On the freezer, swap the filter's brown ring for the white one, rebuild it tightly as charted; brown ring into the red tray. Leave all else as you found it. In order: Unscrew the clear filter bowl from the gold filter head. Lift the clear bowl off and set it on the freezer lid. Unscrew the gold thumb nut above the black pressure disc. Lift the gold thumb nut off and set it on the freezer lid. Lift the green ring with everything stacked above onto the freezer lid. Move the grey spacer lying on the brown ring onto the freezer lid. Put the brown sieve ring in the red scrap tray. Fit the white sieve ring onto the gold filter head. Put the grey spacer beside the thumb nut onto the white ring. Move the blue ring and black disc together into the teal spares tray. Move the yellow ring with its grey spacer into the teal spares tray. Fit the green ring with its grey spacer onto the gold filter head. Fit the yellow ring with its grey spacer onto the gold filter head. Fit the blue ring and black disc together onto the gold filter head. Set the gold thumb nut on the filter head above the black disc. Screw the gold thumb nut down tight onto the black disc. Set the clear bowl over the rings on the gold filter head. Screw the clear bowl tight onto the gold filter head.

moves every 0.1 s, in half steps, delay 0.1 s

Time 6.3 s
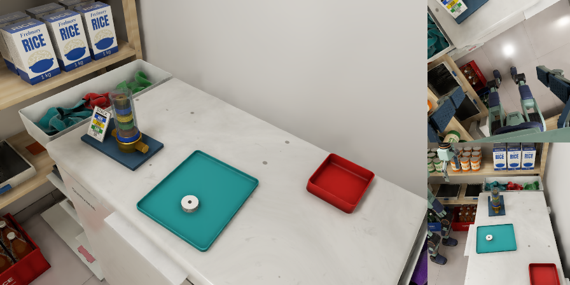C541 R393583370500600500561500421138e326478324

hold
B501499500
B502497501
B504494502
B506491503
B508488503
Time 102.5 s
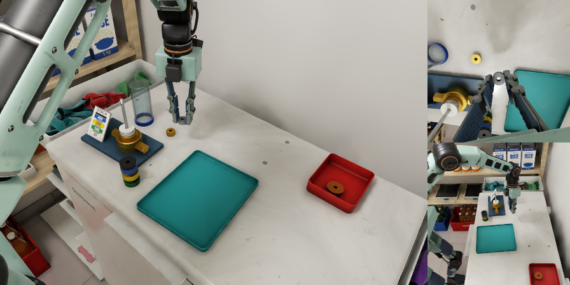C541 R480622418501600500598499479023e472509341

R429416486
R419426486
R407440484
R403456483
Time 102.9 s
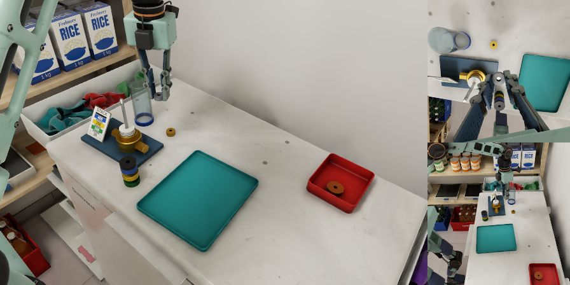C541 R465603415501600500598499479023e463499334

R413484486
R428510490
R458524494
R486528498
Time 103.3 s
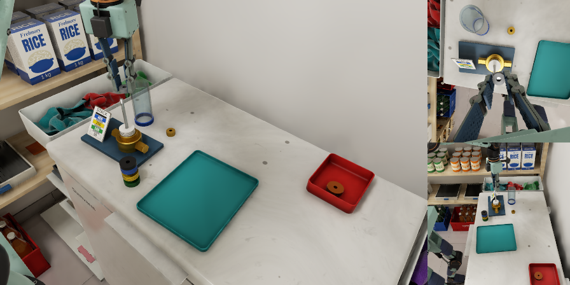C541 R446598413501600499598498479023e455495332

R500518500
R502506501
hold
hold
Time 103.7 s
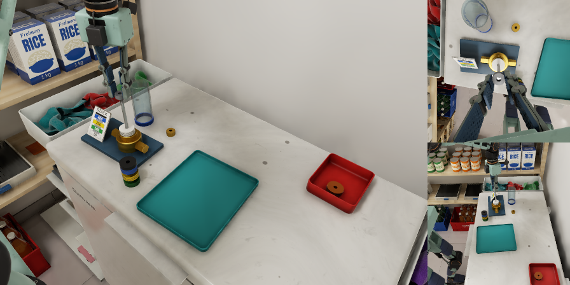C541 R444602412501600499598499479023e455495333

R500502500
R500506500
R500510500
R500510500
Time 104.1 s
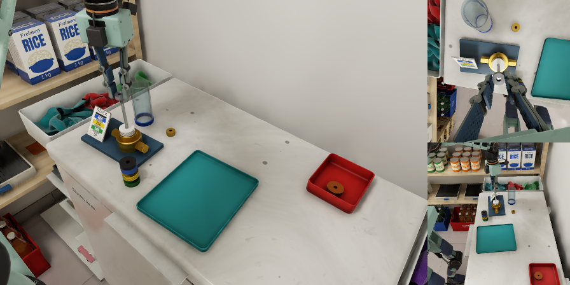C541 R444603412501600499598499479023e455496333

R500510500
R500510500
R500512500
R500510500
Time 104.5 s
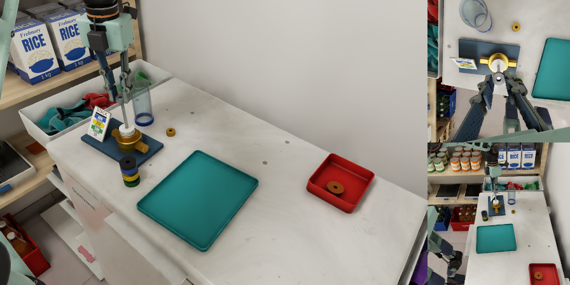C541 R444605412501600499598499479023e455496334

R500510500
R500510500
R500508500
hold
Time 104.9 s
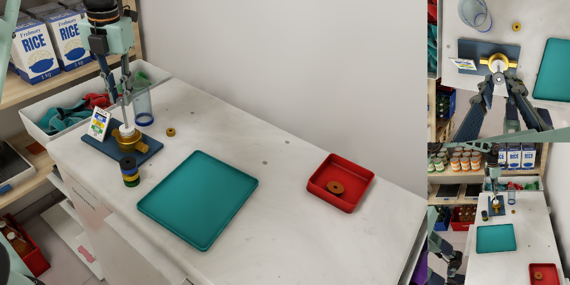C541 R444607412501600499598499479023e455497335

R500500500
hold
hold
hold
hold
